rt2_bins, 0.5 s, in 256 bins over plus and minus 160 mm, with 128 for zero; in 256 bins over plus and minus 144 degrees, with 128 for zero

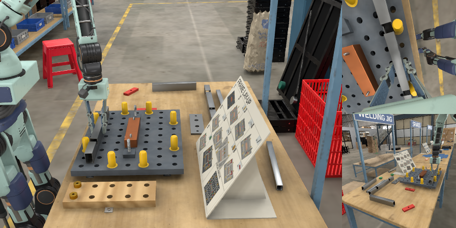R 368 -76 893, 0 1 -100, -100 0 0, 26. Base. Camera 634 -1331 1523, 0 91 -42, 100 -1 -2

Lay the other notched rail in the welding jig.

0 127 128 132 128 128 128 183 128 128 128
